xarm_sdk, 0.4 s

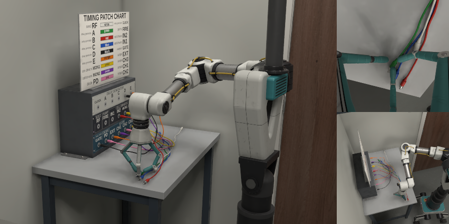R 454 21 -13, 0 0 -100, -100 1 0, 22, tips 0 -18 168, 16 9 168, -13 8 164. Base. Camera -415 1269 656, 50 -83 -26, -85 -52 2
arm.set_servo_cartesian([454.5, 20.9, -13.4, -179.8, 0.2, -90.8])
arm.set_gripper_position(108)
arm.move_thumb(0.0, -18.3, 167.8)
arm.move_index(16.0, 9.4, 167.7)
arm.move_middle(-13.2, 8.1, 164.1)
base.move(0.0, 0.0, 0.0)

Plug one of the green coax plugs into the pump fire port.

arm.set_servo_cartesian([455.7, 20.3, -20.0, -179.9, 0.0, -90.8])
arm.set_gripper_position(126)
arm.move_thumb(0.0, -18.2, 167.8)
arm.move_index(16.0, 9.4, 168.0)
arm.move_middle(-18.9, 10.2, 171.5)
base.move(0.1, -0.1, 0.0)
